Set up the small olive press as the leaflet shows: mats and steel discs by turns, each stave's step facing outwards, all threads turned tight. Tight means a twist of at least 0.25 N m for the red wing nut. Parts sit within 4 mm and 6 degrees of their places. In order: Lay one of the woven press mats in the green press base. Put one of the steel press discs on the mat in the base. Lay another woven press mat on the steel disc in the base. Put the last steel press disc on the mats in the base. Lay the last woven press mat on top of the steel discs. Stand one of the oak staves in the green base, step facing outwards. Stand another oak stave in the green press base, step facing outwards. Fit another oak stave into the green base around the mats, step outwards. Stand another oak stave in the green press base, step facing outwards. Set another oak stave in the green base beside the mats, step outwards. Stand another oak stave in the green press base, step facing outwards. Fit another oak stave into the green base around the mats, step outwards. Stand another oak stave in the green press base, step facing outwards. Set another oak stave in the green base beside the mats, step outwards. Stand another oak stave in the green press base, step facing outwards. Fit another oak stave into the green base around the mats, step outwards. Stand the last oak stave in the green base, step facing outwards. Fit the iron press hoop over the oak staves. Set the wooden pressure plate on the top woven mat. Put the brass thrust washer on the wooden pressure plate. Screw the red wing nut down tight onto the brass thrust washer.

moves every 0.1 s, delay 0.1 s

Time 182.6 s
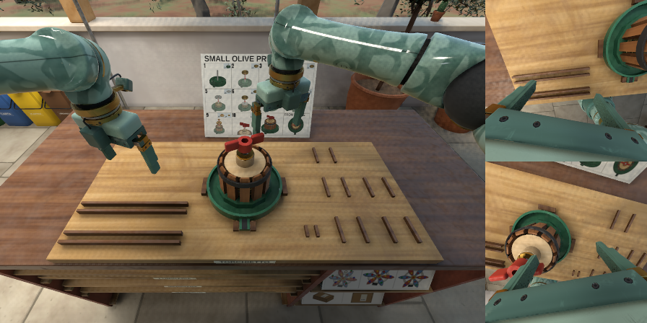C548 R525588355500600500590500544110e578533308 L440587329500600501594501466110e385524283 E500548

R498500463
R484500467
R473500475
R465500487
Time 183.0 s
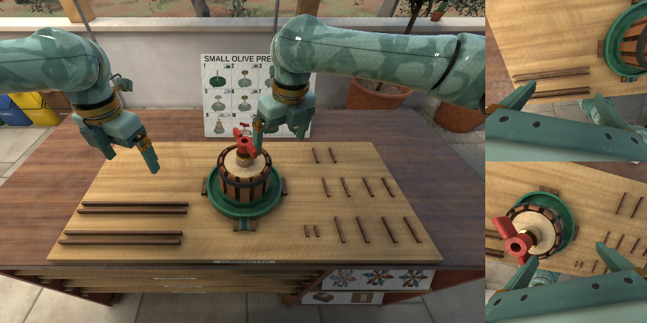C548 R522588341500600500590500543109e587531306 L440587329500600501594501466110e384524283 E500548

R464500500
R468500514
R476500524
R487500532
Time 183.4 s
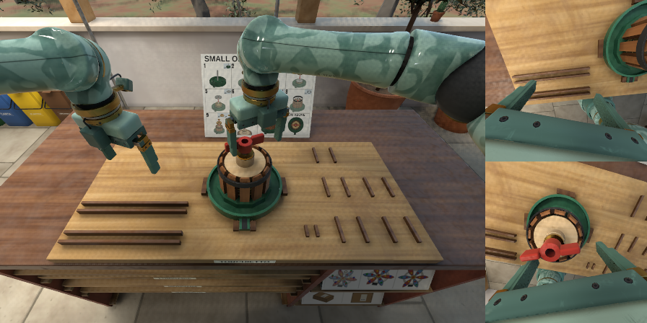C548 R508588343500600499590500544110e574531309 L440587329500600501594501466110e385524283 E500548

R500500535
R514500533501500500500
R526500526
R534500515
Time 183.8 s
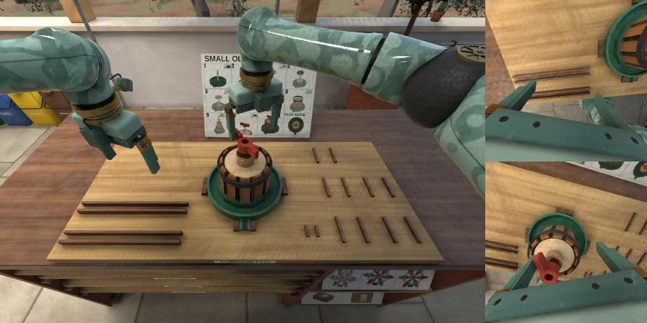C548 R510588357500600499590500544110e565533310 L440587329500600501594501466110e385524283 E500548

R536500502
R534500488
R527500476
R516500467
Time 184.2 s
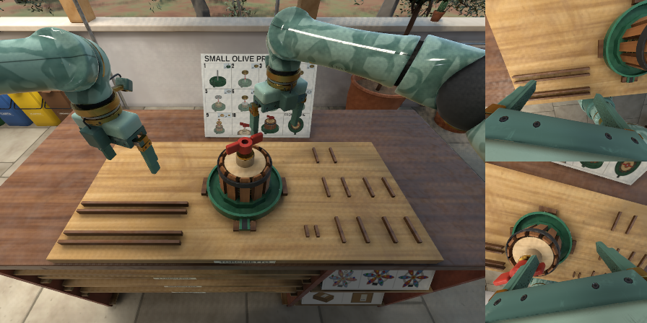C548 R524588356500600500590500544110e577534308 L440587329500600501594501466110e385524283 E500548

R503500463
R489500465
R477500472
R467500483
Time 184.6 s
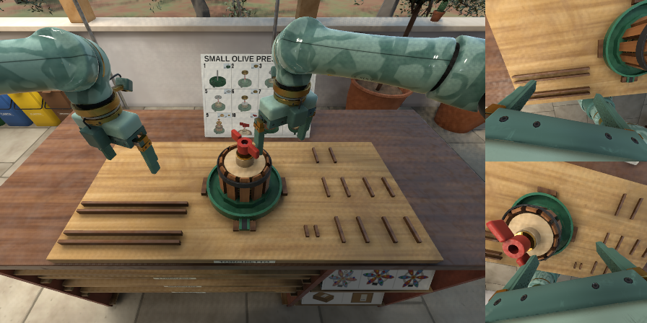C548 R523589342500600501590499544110e587532306 L440587329500600501594501466110e384524283 E500548

R464500495
R465500508
R472500520
R482500530
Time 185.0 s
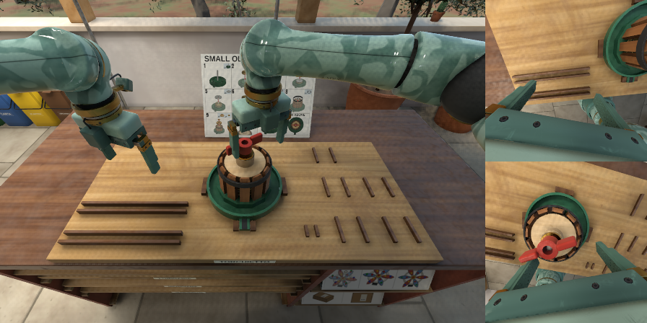C548 R511589341501600500590500544110e576531308 L440587329500600501594501466110e385524283 E500548

R495500535
R509500535
R521500529
R531500519
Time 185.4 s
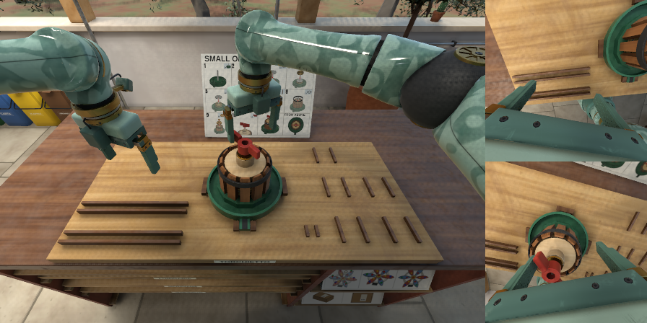C548 R508589354500600499590500544110e565534310 L440587329500600501594501466110e385524283 E500548

R537500507
R536500493
R531500480
R520500470
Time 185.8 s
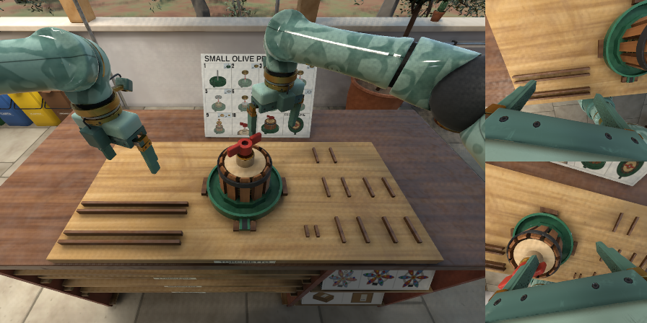C548 R523589357500600500590500544110e575535309 L440587329500600501594501466110e385524283 E500548

R507500465
R494500463
R482500468
R471500478
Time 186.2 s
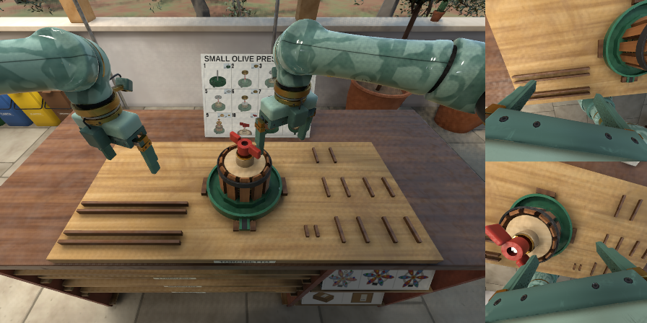C548 R524590343500600501590499543110e587533306 L440587329500600501594501466110e385524283 E500548

R465500490
R464500504
R469500516
R478500527
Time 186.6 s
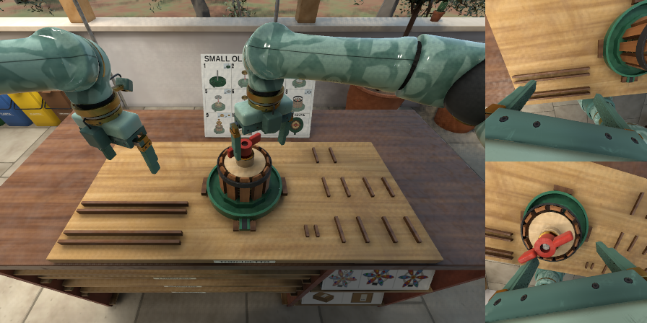C548 R510590341500600500590500544110e577532308 L440587329500600501594501466110e385524283 E500548

R490500534
R504500535
R517500531
R528500523
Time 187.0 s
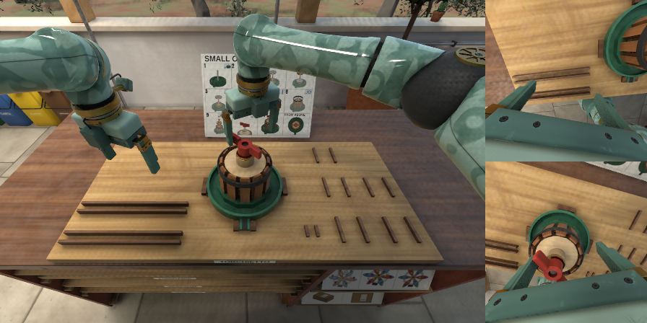C548 R508590354500600499590500544110e565534310 L440587329500600501594501466110e385524283 E500548

R535500512
R537500498
R533500485
R524500474
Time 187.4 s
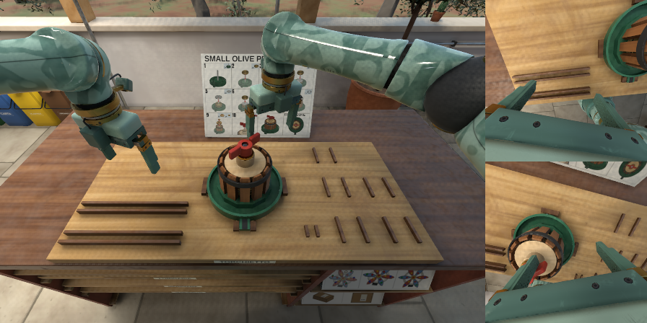C548 R522590357500600500590500544110e574535309 L440587329500600501594501466110e385524283 E500548

R513500468
R503500468
R496500474
R492500481
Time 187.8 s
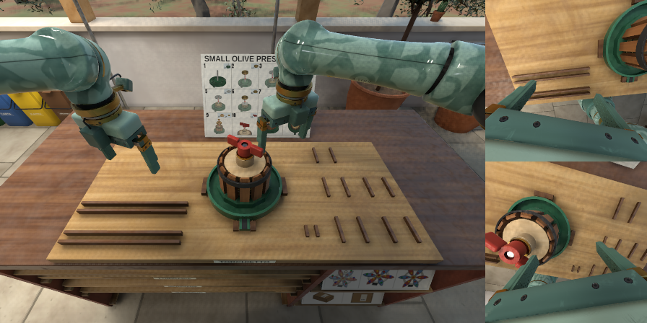C548 R526591346500600501590500544110e587534306 L440587329500600501594501466110e385524283 E500548

R493500488
R496499494
hold
hold
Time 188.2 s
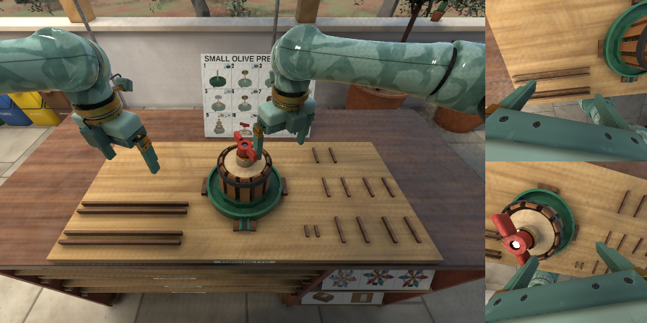C548 R524591341500600500590500544110e587533306 L440587329500600501594501466110e385524283 E500548

hold
R499500499
R497500498
R495500497
R495500496
R495500496
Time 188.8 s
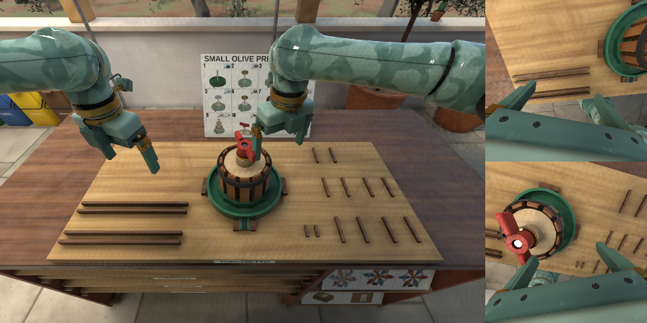C548 R523591341500600500590500544110e587533306 L440587329500600501594501466110e385524283 E500548

R495500496
R494499496
R494499497
R494499497
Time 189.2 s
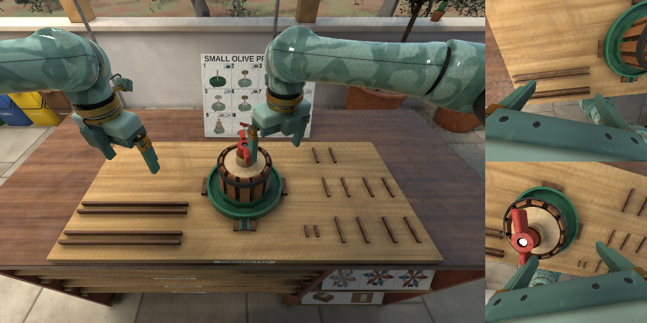C548 R521591340500600500590500544110e585532306 L440587329500600501594501466110e385524283 E500548

R494500497
R494500497
R494500498
R500499499
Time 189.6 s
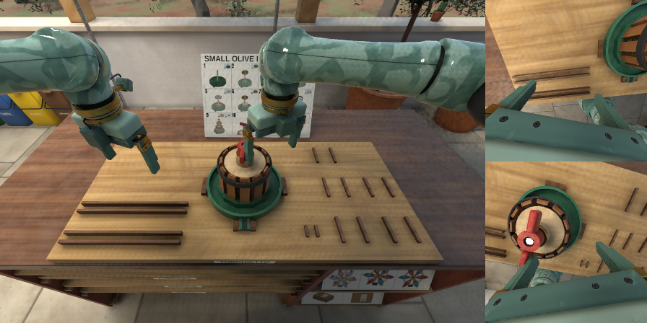C548 R518591339500600500590500544109e584532307 L440587329500600501594501466110e385524283 E500548

hold
hold
R501500500
hold
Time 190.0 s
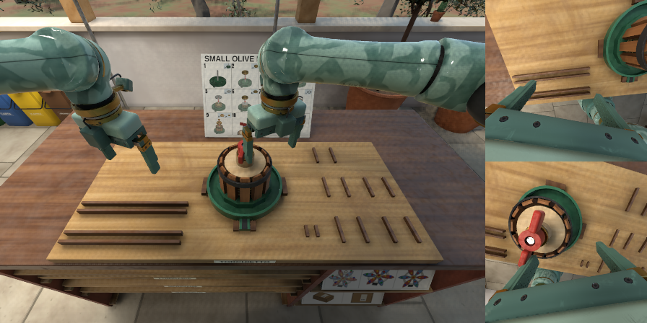C548 R518591338500600500590500544110e584532307 L440587329500600501594501466110e385524283 E500548

hold
R496500499
R492500498
R491499499
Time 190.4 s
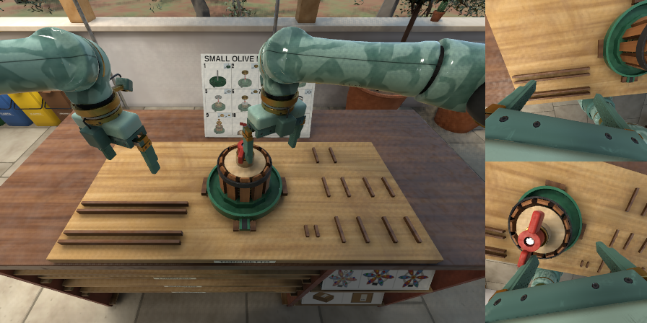C548 R519591339500600500590500544110e583532307 L440587329500600501594501466110e385524283 E500548

R491500499
R492500499
R493500499
hold
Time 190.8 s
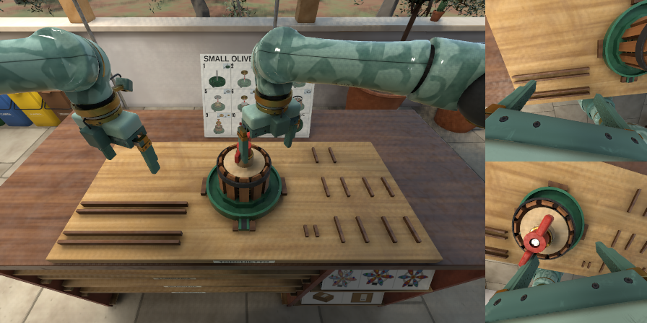C548 R516591339501600500590499544108e581532307 L440587329499600501594501466110e384524283 E500548

hold
R495500498
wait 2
R499500498
R503498498
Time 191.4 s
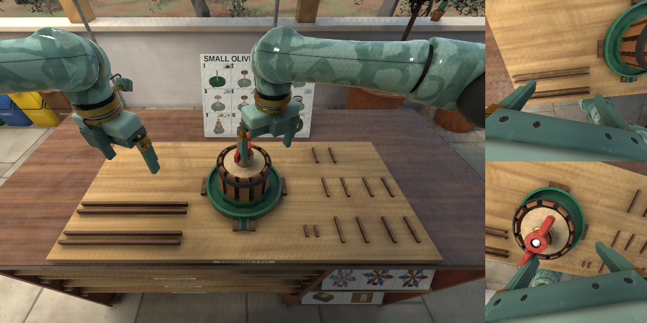C548 R515591339501600500590499544108e580532307 L440587329499600501594501466110e384524283 E500548

R505488498
R507477499
R512472498
R518472494
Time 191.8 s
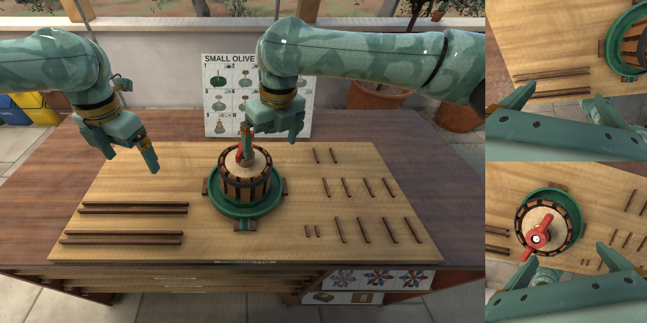C548 R518586338500600500590500544110e583529306 L440587329500600501594501466110e385524283 E500548

R531475485
R543480476500500501500
R549488472
R546496474
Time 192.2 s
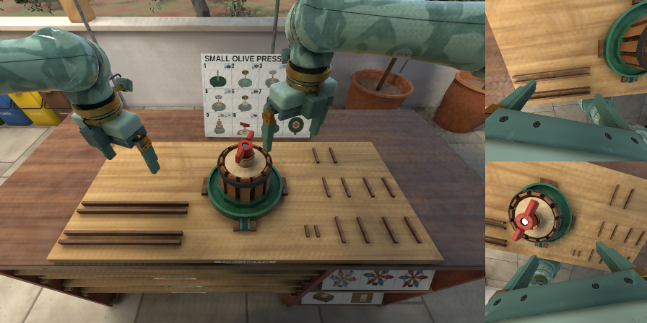C548 R528577334500600501590500544110e596523300 L440588329500600501594501466110e385524283 E500548

R533500481
R519500489
R508500495
hold
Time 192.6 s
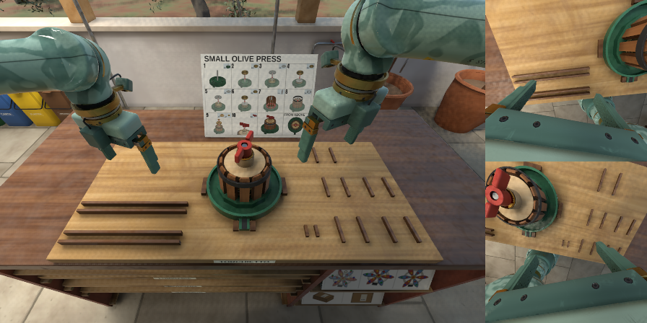C548 R544575325499600501590501544110e610523292 L440587329500600501594501466110e384524283 E500548

hold
hold
hold
hold
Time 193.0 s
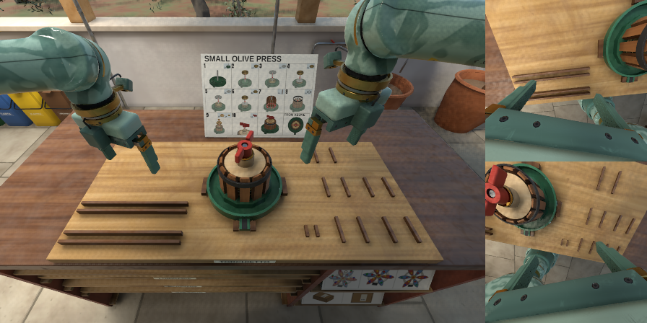C548 R545575325499600500590500544110e610523291 L440587329500600501594501466110e385524283 E500548

hold
hold
hold
hold
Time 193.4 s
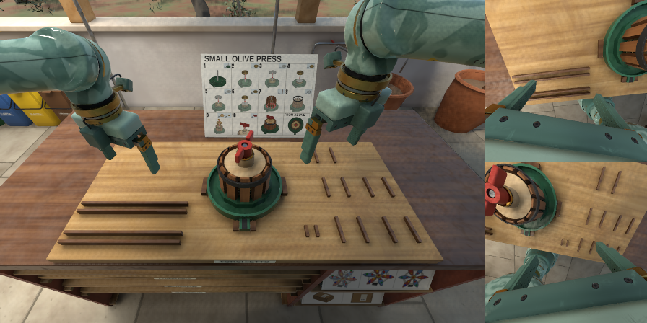C548 R545575325499600500590500544110e610523291 L440587329500600501594501466110e385524283 E500548

done
